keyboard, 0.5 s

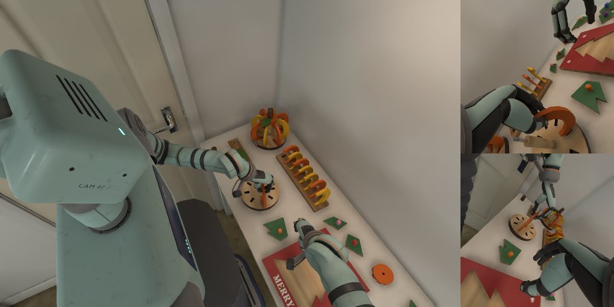R 138 784 244, 0 100 0, -7 0 100, 42, tips 13 12 105, 18 66 105, 3 67 105. L 41 799 423, 0 100 0, -99 0 -14, 4, tips 12 -31 104, 20 -47 105, 5 -48 105. Base. Camera 936, -8 80 59, 100 10 0

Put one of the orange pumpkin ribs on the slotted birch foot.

L> a1 f7 w1 k1 e1 l1 x4
